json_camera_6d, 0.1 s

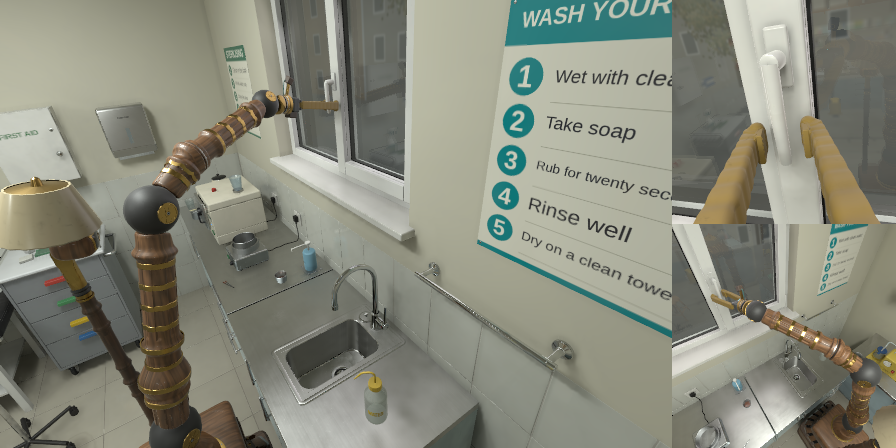R -30 -499 1387, 69 -23 68, 72 28 -64, 42. Camera 1083, -8 -88 -47
{"arm": {"position": [-0.030, -0.499, 1.387], "rotation": [0.041, -0.933, -0.358, 0.720, 0.276, -0.637], "gripper": 0.042}}

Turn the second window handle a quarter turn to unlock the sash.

{"arm": {"position": [-0.030, -0.499, 1.386], "rotation": [0.038, -0.931, -0.362, 0.720, 0.277, -0.637], "gripper": 0.002}}
